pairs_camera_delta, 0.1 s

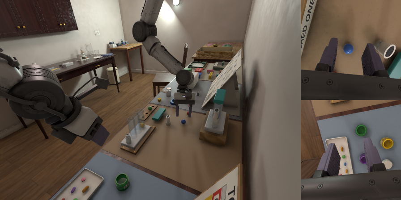R -145 89 380, 27 60 75, 88 16 -45, 46. L 160 67 704, -2 100 9, -97 -4 25, 46. Base. Camera 470, -8 -88 -47

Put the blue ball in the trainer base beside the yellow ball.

R: position x=+0 y=+0 z=+0 rotation rx=-0.1 ry=+0.0 rz=+0.0 | L: position x=+0 y=+4 z=+2 | base forward=+0 left=+0 turn_left=+0.0
